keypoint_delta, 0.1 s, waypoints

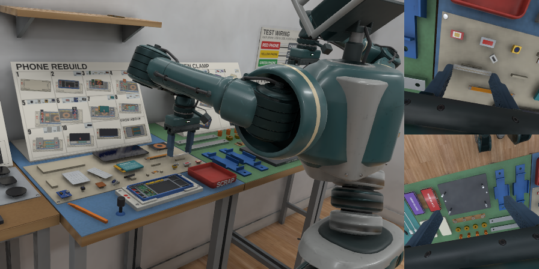R 343 189 1204, 0 100 0, -74 0 -67, 110. L -24 429 1120, 0 100 0, -74 0 -67, 65. Base. Camera 460, 4 31 95, 99 -11 0

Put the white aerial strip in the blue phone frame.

R500500500 L500493489502500501496501495 B500500500
